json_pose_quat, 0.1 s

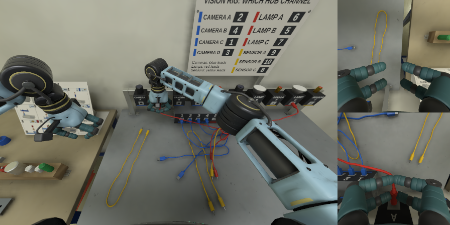R 530 46 160, 0 0 -100, -3 100 0, 0, tips 19 -5 107, 19 5 107, -19 11 107, -19 -11 107. L 345 288 236, -1 0 -100, 0 100 0, 25, tips 19 21 109, 19 -21 109, -19 -21 109, -19 21 109. Base. Head 0 47. Camera 132 1 575, 69 0 -73, 0 -100 0
{"right": {"position": [0.530, 0.046, 0.160], "rotation": [0.001, -0.017, 1.000, 0.001], "gripper": 0.000, "thumb": [0.019, -0.005, 0.107], "index": [0.019, 0.005, 0.107], "middle": [-0.019, 0.011, 0.107], "ring": [-0.019, -0.011, 0.107]}, "left": {"position": [0.345, 0.288, 0.236], "rotation": [0.003, -0.001, -1.000, 0.001], "gripper": 0.025, "thumb": [0.019, 0.021, 0.109], "index": [0.019, -0.021, 0.109], "middle": [-0.019, -0.021, 0.109], "ring": [-0.019, 0.021, 0.109]}, "base": [0.000, 0.000, 0.000], "head": [0.000, 0.815]}

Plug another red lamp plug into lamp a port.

{"right": {"position": [0.539, 0.046, 0.160], "rotation": [0.000, -0.016, 1.000, 0.000], "thumb": [0.019, 0.006, 0.098], "index": [0.019, -0.010, 0.093], "middle": [-0.019, -0.005, 0.093], "ring": [-0.019, 0.006, 0.093]}, "left": {"rotation": [0.003, -0.001, -1.000, 0.000], "gripper": 0.026, "ring": [-0.019, 0.020, 0.109]}}
